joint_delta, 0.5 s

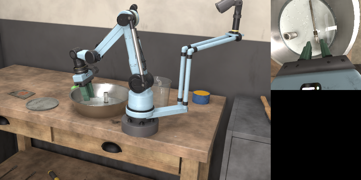R joints -35 16 134 -7 102 -11, 262 152 68, -10 -21 -97, -71 70 -8, 32. Camera -1021 462 586, 86 -37 -35, -39 -92 2

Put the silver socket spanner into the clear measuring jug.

R504580613499499496500
